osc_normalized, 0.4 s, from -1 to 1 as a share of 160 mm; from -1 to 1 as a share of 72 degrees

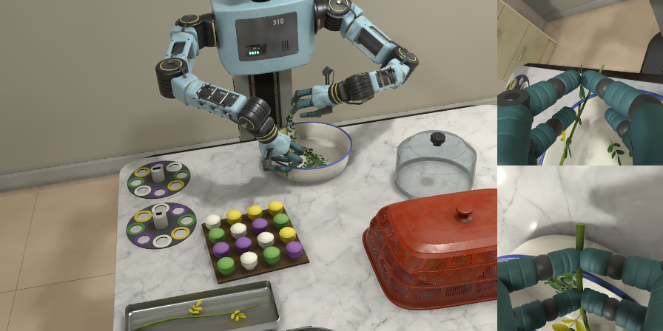R 553 -29 815, -9 40 -91, -42 -85 -33, 0, tips 19 -6 109, 19 6 109, -19 6 109, -19 -6 109. L 373 35 903, -56 -68 -46, -34 70 -62, 0, tips 19 8 131, 19 -7 131, -19 -11 131, -19 31 131. Base. Camera 1916 -266 1786, -82 7 -57, 15 98 -9

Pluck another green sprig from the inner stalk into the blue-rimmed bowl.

[0.000, 0.000, 0.000, 0.000, 0.000, 0.000, 0.99, 0.000, 0.000, 0.000, 0.000, 0.000, 0.000, 0.000, 0.000, 0.000, 0.000, 0.000, 0.000, 0.266, 0.212, -0.256, -0.021, -0.338, -0.029, 0.99, 0.000, 0.000, 0.000, 0.000, 0.000, 0.000, 0.000, 0.000, 0.000, 0.000, 0.000, 0.000, 0.000, 0.000, 0.000]
